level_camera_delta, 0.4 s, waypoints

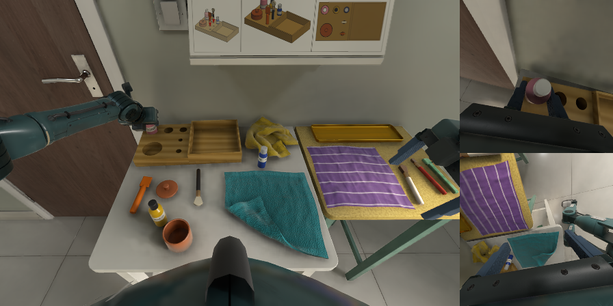R 354 332 238, -17 98 9, 0 9 -100, 110. L -292 468 609, -3 76 64, 100 -1 6, 38. Base. Head 0 46. Camera 538, 0 72 70, 100 0 0

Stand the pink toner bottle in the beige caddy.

R500500500 L500506500500500500495 B500500500 E500500
